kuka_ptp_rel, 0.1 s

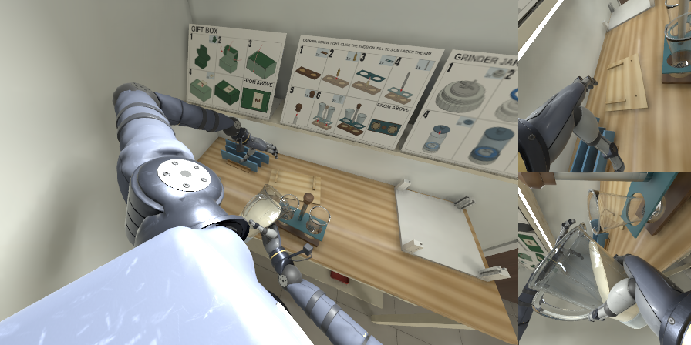R joints 33 -2 -107 74 -103 -24 -80, 250 306 186, -26 87 41, 61 48 -63, 96, tips 13 -8 124, 20 111 121, 2 107 125, -13 106 121, -29 106 101. L joints 58 92 -94 89 130 -25 -58, 419 532 185, 0 0 -100, -92 40 0, 96, tips 15 36 106, 21 -130 107, 4 -131 108, -13 -131 105, -31 -124 85. Torso joints 919. Base. Head 55 50. Camera 95 65 776, 37 53 -77, 82 -57 0

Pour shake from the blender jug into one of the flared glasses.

R: PTP_REL {A1 -0.72, A2 -0.08, A3 0.71, A4 -0.26, A5 -1.88, A6 0.17, A7 2.20}
R: GRIP(87.1)
L: PTP_REL {A1 -0.07, A2 -0.11, A3 -0.10, A4 -0.11, A5 0.24, A6 0.13, A7 -0.26}
SET_torso({t1 1.2})
